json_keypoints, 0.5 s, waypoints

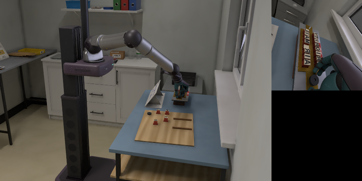R 617 128 81, 0 -1 -100, 47 88 -1, 36, tips 15 22 124, 23 72 125, 7 72 125, -10 41 65, -21 39 59. Base. Camera 750 -1660 750, -22 91 -34, 97 24 1
{"arm": {"points": [616.5, 129.4, 200.6, 603.5, 103.5, 80.9, 629.6, 152.6, 80.3], "thumb": [15.2, 21.5, 124.3], "index": [23.3, 72.2, 125.2], "middle": [6.6, 71.9, 125.3], "ring": [-9.6, 40.7, 65.4], "little": [-21.5, 38.9, 59.4]}, "base": [0.0, 0.0, 0.000]}

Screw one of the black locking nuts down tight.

{"arm": {"points": [617.3, 127.9, 199.6, 633.7, 104.8, 79.7, 601.3, 150.1, 79.5], "thumb": [15.8, 22.1, 124.3], "index": [24.2, 72.4, 125.7], "middle": [6.7, 71.8, 125.4], "ring": [-9.6, 40.7, 65.6]}, "base": [0.0, 0.1, 0.000]}
